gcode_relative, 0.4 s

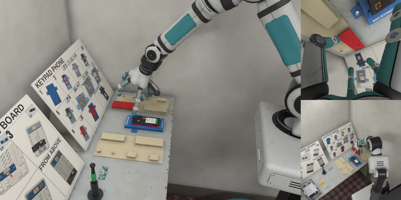R 671 -163 842, 45 -12 -89, 89 20 42, 93, tips 0 -54 146, 113 -37 129, 32 44 147, -32 44 147, -112 -36 130. Camera 332 740 1439, 22 -81 -55, -95 -29 5

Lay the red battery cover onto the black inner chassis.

G91 G1 X5.1 Y-0.3 Z-10.8 A2.0 B6.7 C0.3 S106.2
M100 (thumb) 0.0 -7.6 0.0
M100 (middle) 3.9 5.9 0.0
M100 (ring) -5.4 6.6 0.0
